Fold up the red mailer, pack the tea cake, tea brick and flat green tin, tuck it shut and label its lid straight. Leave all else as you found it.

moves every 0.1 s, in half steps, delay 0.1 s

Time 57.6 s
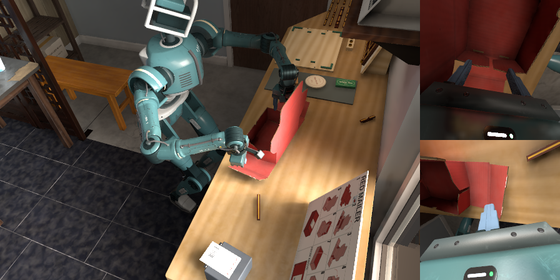C547 R506762460515594530469533411000e426726453 L558767536500600499415500553078e548723610

R484532471506524502500
R495512488
R502502498500502500500
hold
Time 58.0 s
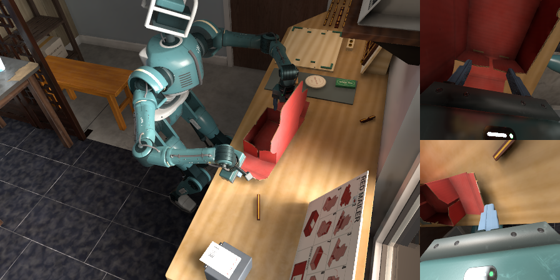C547 R502768452520593532450538422000e419729453 L558767536500600499415500553078e548723610

hold
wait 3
R504502500
hold
R502502500
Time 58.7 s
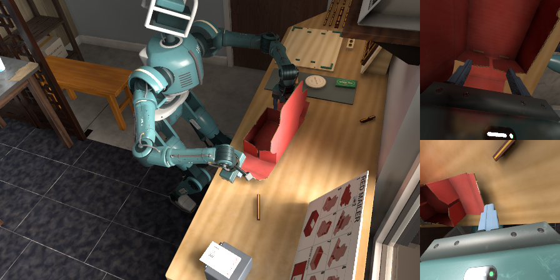C547 R503768452520593532450538422000e419729453 L558767536500600499415500553078e548723610

hold
hold
R500538504
R503566510
R516548529506500496500
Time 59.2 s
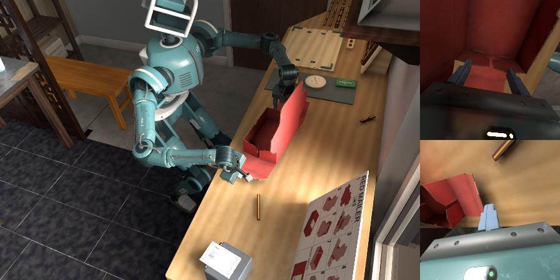C547 R503773453520593532450538422000e419730453 L558767536500600499415500553078e548723610

R533506550512500491500
R542486560515500489500
R539490558516500491500
R529512542512500493500
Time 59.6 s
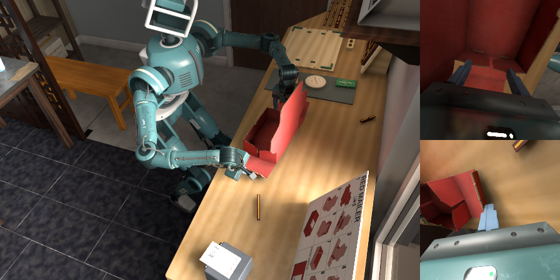C547 R509775462526588539453547426000e421734454 L558767536500600499415500553078e548723610

R517534525508500496500
R509548512e502514504
R506544508
R504516506502500500500
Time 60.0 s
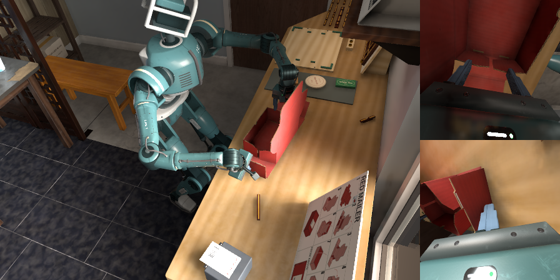C547 R512782467528586543454552428000e422737455 L558767536500600499415500553078e548723610

R506486508504498498500
R511462515504498498500
R517452525504500498500
R522454533
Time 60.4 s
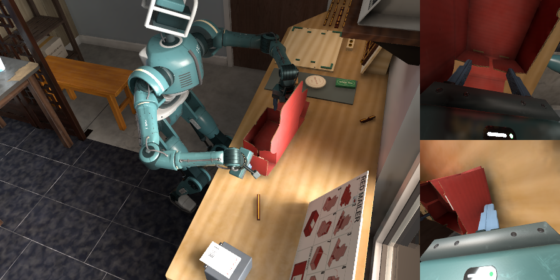C547 R513778469529584545455554429000e423737455 L558767536500600499415501553078e548723610

R522460535502500500512
hold
R504498506500500500525
R498510494
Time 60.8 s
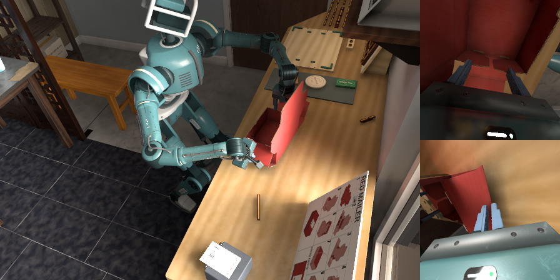C547 R516771474529584546455554429014e426735455 L558767536500600499415501553078e548723610

R498510494500500500514
R509504512
R522496533500498500506
R531490546496498502500
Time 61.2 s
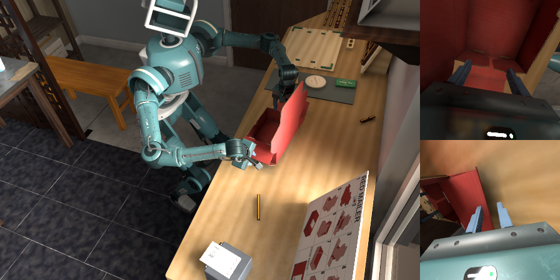C547 R516772475530584546455555429036e425735455 L558767536500600499415501553078e548723610

R531492546492500506508
R531492546485500511500
R531490544479500515508
R531490546473500518500e565466516
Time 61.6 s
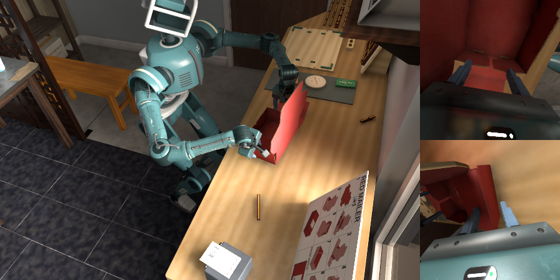C547 R522769484525588540453547426050e433734456 L558767536500600499415501553078e548723610

R531496542471502518500
R522508527469504510500
R515524509464506500488
R508534496462504494500
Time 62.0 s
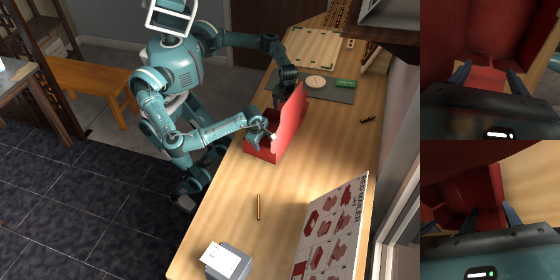C547 R527769491518596520448526419054e446728460 L558767536500600499415500553078e548723610

R505538488461504492477
R505540484463504492500
R505540484463502490490
R505532484463500490490
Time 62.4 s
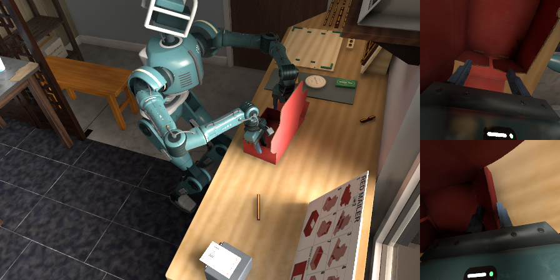C547 R528775489523597492446506416028e447728461 L558767536500600500415500553078e548723610

R505526482465500488485
R505526482473500484500
R503524488481500481500
R499524488487500485500
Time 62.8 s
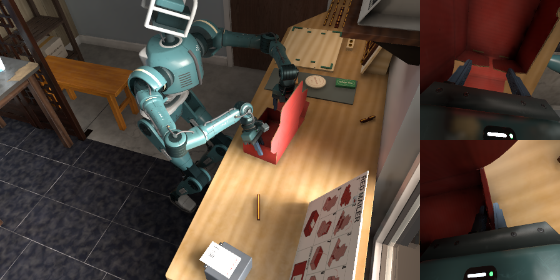C547 R528778486535590472447494415016e447728461 L558767536500600499415500553078e548723610

R495524486
hold
R495514488498502502500
hold
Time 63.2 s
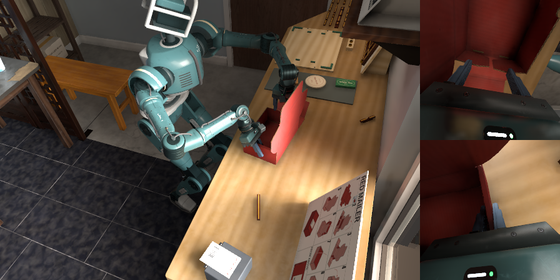C547 R528780486540586469447494415014e444730460 L558767536500600499415500553078e548724610

R495512488
R495516488
R495520490
R495524490e500500500
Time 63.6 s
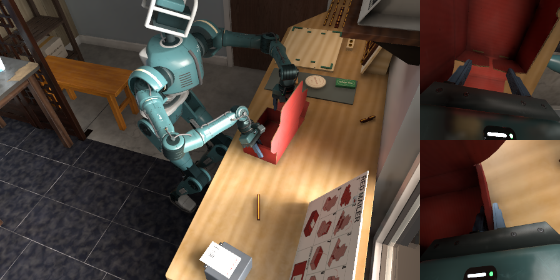C547 R528781485541586469447495415014e444731460 L558767536500600499415500553078e548723610

R495526490
R495530490
R495536488
R497534488498502502500
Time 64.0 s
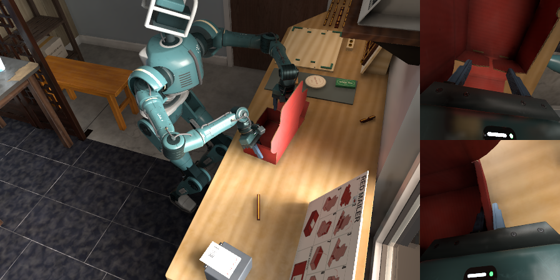C547 R528782485540586469447494415013e444730460 L558767536500600499415500553078e548723610

R502502498500500500500 L502504498500500500500
hold
hold
hold
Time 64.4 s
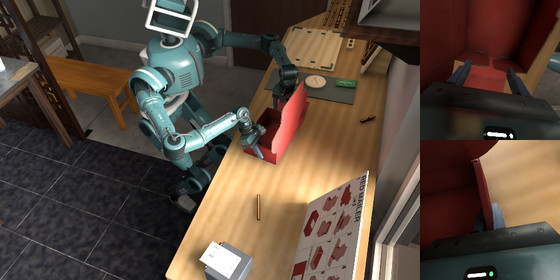C547 R528782485539587470447494415013e444730460 L558767536500600499415501553078e548723610

hold
R500514496498500500500 L502480500
R498522494496500500500 L502460502500496502460
R498524494 L505454512498480506460
L509472525499460510460
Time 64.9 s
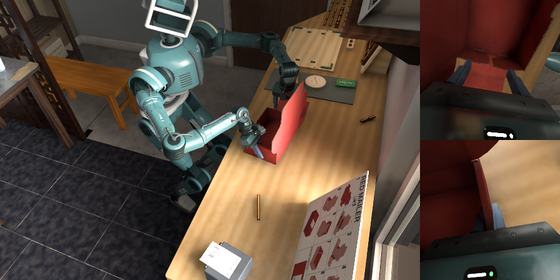C547 R528782485540586469447494415013e444731460 L558763536500600499415500552078e548722610

L522488541499446514460
R498522496498502500500 L531498550499438518460
L537506554497434518460
L539508554497434518460e502508564
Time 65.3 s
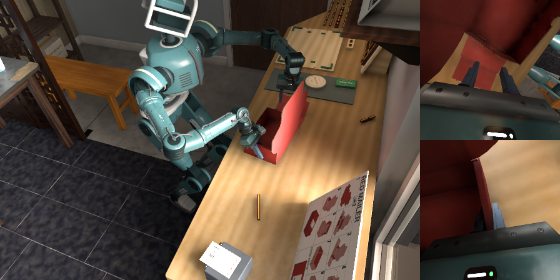C547 R528783485539587469447494415013e444731460 L562759545491599496402492519042e550722617

R498520494 L541508556497434518467
L539508556497434518500
L539510556497434518500
L539512554497434518500
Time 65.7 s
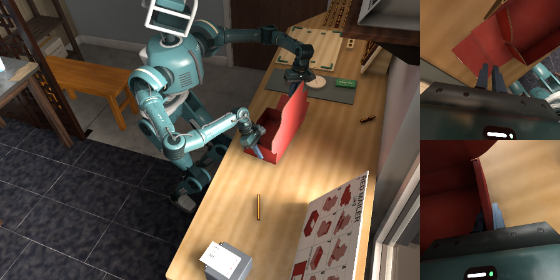C547 R528783485539587469447494415013e444731460 L570760556482597486406479472006e550724630

L537520552497434518500
L533528546497436518500
L524532537499444516500
L519532525499456512500
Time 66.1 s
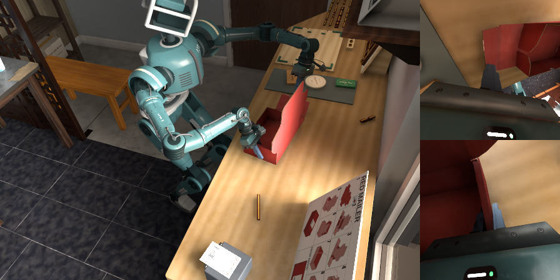C547 R528783485539587469447494415013e444731460 L577764568479594474433467434000e547727642

L511522513498476506500
L504510504500492502500
hold
hold
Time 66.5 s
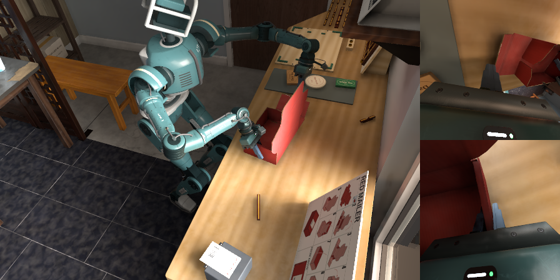C547 R528783485539587469447494415013e444731460 L580768571480593468450462422000e546730647

L498538500500500500500e496506508
L494570498
L481552477494498504500
L469506450486500509500
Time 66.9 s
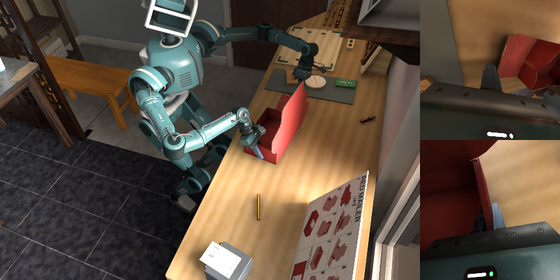C547 R528783485539587469447494415013e444731460 L579775571480593469450463422000e545731648

L460482434485500511500
L462486438484500509500
L471510454488500507500
L485534475494500504500
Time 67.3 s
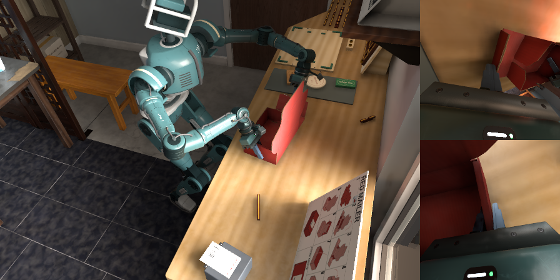C547 R528783485539587469447494415013e444731460 L572774560474588459453452426000e546734645

L491548486
L496546492498500502500
L498518492498500502500
L495488490496500502500
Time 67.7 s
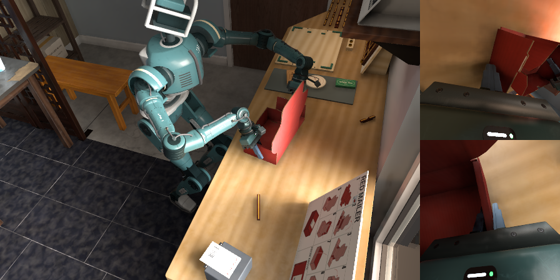C547 R528783485539587469447494415013e444731460 L570781557473586457454449427000e545738644

L491462480496500502500
L484452473496500502500e508482492
L480452465
L478462465498502502512
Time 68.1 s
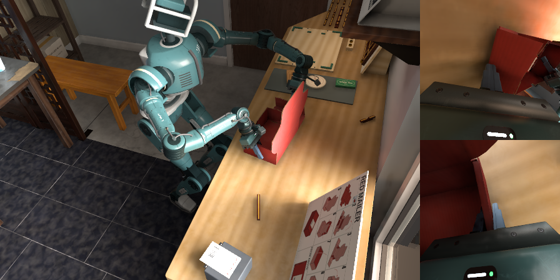C547 R528783485539587469447494416013e444731460 L568776554472584455455446428000e545737643

L487482477
L496500492500500500525
L504510504
L504512504500500500515
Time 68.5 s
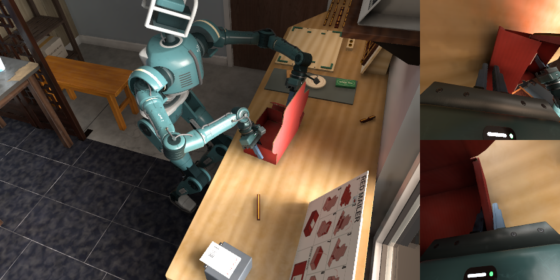C547 R528783485539587469447494416013e444731460 L565771550471584454455446429017e546735641

L493506486
L480498465502502500506
L471494452506502498500
L469496450510500495508
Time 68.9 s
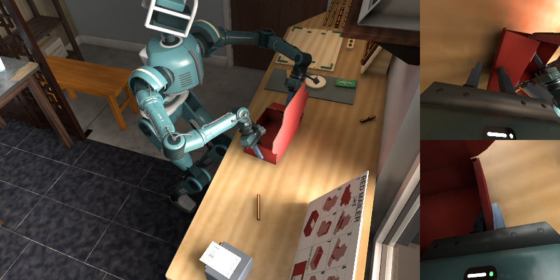C547 R528783485539587469447494416013e444731460 L564770548471584453455445429038e547735639

L469498452518500491500
L471494454523500487508
L471496456529500484500
L475498457529500480500
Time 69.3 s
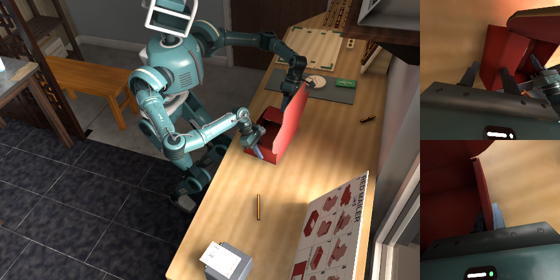C547 R528783485539587469447494416013e444731460 L558767538476589462453455425054e548732629

L484510469525498475500e503468444
L497524482516496467488e500480472
L508534496512494463500
L512538501510496461481
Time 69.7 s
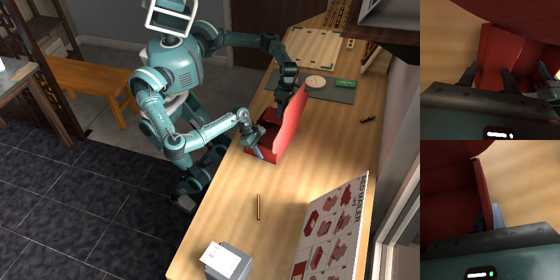C547 R528783485539587469447494416013e444731460 L554769532493597477448477418049e549727618

L518540505508496461500
L520538505506498462490
L520534505504500464489
L520528507504500466487
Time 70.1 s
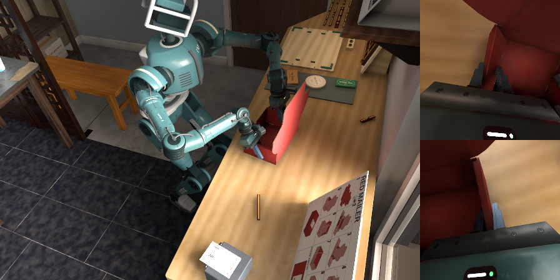C547 R528783485539587469447494416013e444731460 L557775533521596483447497416026e549727617

L520526505498500468500
L514524503493500474500
L512522507493500482500
L513520513498500492500
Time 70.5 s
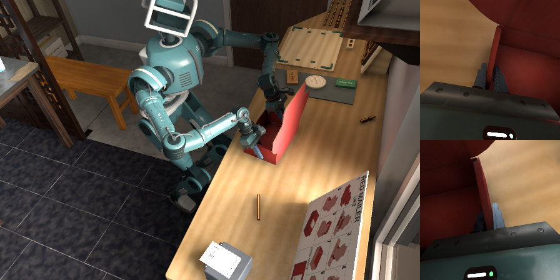C547 R528783485539587469447494416013e444731460 L560778533542589480447506416015e549728618

L511518513
hold
hold
L509510510
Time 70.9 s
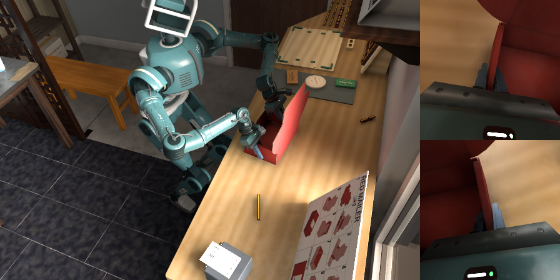C547 R528783485539587469447494416013e444731460 L560779534545586477446505416014e549729620

L509516510
L509520510
L509524510
L509526510e500502502
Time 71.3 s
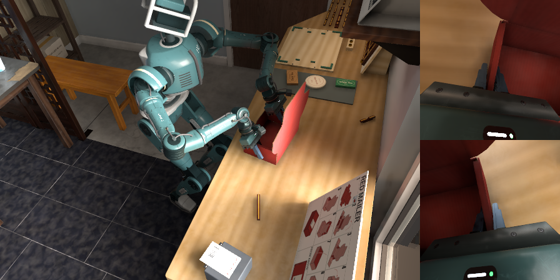C547 R528783485539587469447494416013e444731460 L560780534545586477446505416014e549730620

L509532510
L509538510
L509542510504498498500
L511540509
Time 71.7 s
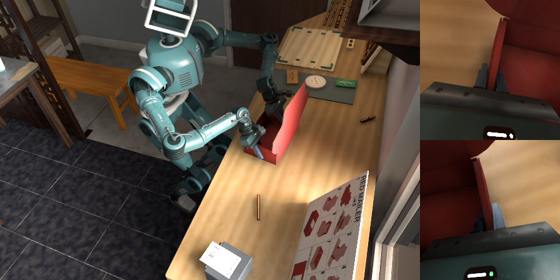C547 R528783485539587469447494416013e444731460 L560782534544587477446505416014e549730620

L511542509
L511540509
hold
hold
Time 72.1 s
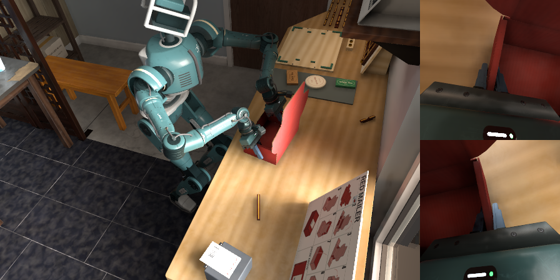C547 R528783485539587469447494416013e444731460 L560782534544587478446506416013e549730620

hold
hold
R504504498500500500500 L504504498500500500500
hold
hold
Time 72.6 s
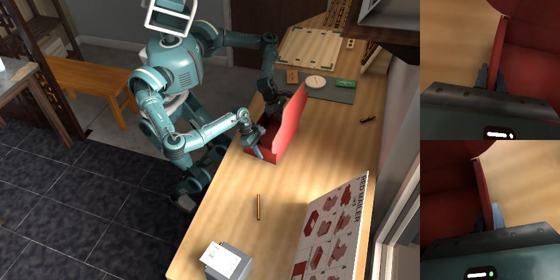C547 R528783485538587470447494416013e444731460 L560782534542588479446506416013e549730619

hold
hold
R500504500500500500513 L502504502500500500513
R498500500506502500500 L502498500496500502500
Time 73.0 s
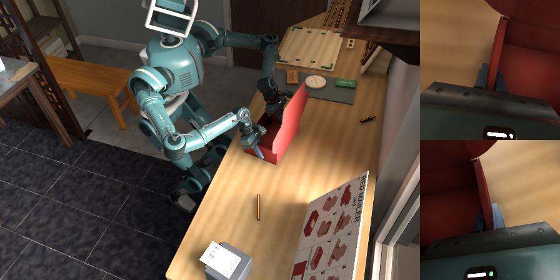C547 R528783485539587470447494416013e444731460 L560782534543588478446505416013e549730620

R498488500510502497500 L504484498490500505540
R498458498508502498500 L504452498492500504540
R500424500 L502416502498500502540
R500400500498500496500 L502390506500500502540e506446504
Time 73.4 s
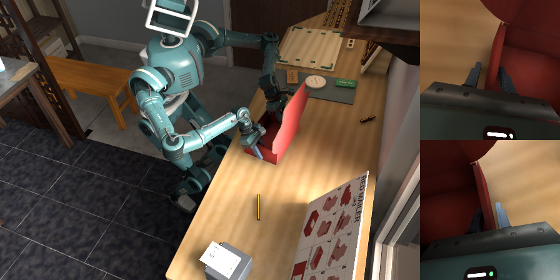C547 R528779485539588474446499416026e443730459 L561778534540588475446500416043e549729622

R500392498496500492500 L505380514502498502540e506436506
R497396490489500481500e483452489 L510382527502496504540
R495408478480500469500 L517392543504494508540
R487434451472500460500 L528418568507488512500
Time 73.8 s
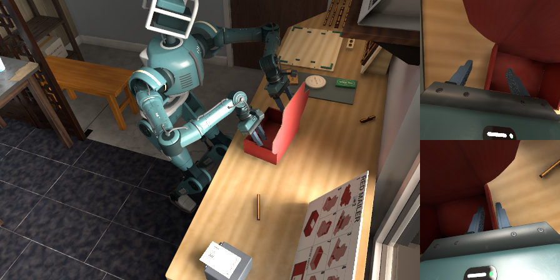C547 R528758484545584471446500416026e442721458 L561754537539589476447500415079e550716623

R478468423469500454500 L540456594511484517500
R472502403469500452500 L552488605511480521500
R472524401467500452500 L560508607511478521500
R477536413469500456500 L566528602509480521500
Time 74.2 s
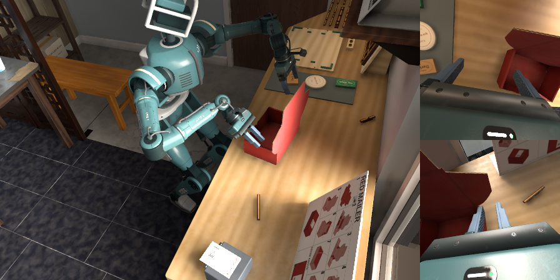C547 R524749470568558456446500416026e424722452 L569742554530594485456500410110e549711635

R482534433476500465500 L570540596509484518500
R490520463487500481500 L569548590507488514500
R495508486 L571554590505488512500
R500500500498500498500 L571554588503490512500
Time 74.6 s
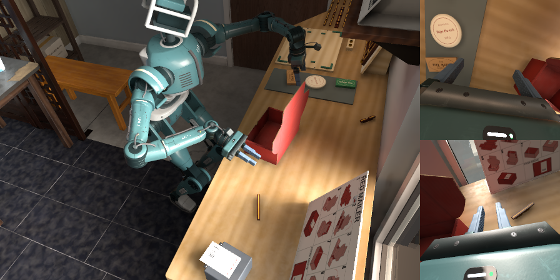C547 R520755456579532448446500416026e409730452 L583749575519598494467500405110e547715646

L571554588503492510500e492512529
L571554586504492508500e491510523
Re500492498 L569556582504492508500e495512512
L558552571502492506500e498512504
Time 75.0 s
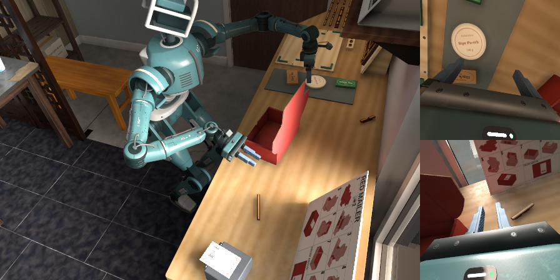C547 R520755456580531448446499416026e409730452 L598761594511599497474500404110e545718653

L545544555500494504500
L524526531
L509508510
L500500500502500500500
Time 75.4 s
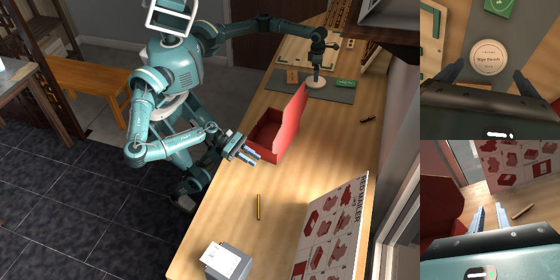C547 R520755456580531448446499416026e409729452 L608770606507600498478499403110e545721653

hold
hold
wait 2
R498500500 L500498500
hold
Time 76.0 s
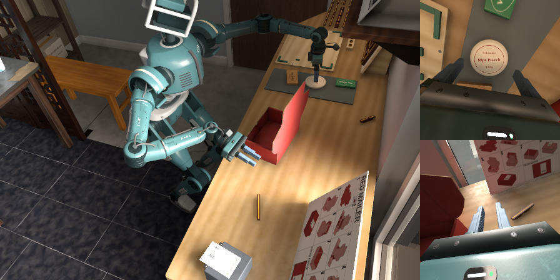C547 R520755456580531448446499416026e409729452 L608770606507600499478500403110e545721653

L500498500
hold
hold
L500530500
L502562502
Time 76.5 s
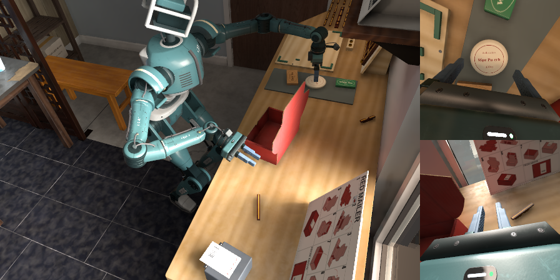C547 R520755456580531448446499416026e409729452 L608769606507600499478500403110e545721653

L502572504
L500556502
L498532500
hold
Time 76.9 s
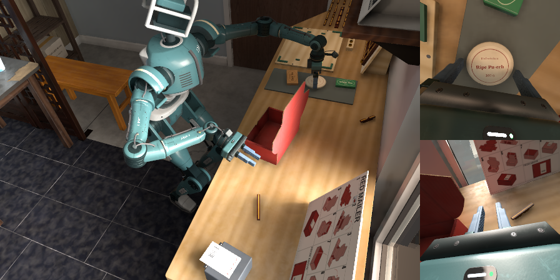C547 R520755456580531448446499416026e409729452 L608782606507600499478500403110e545725653

hold
L500500500500500500476
hold
hold
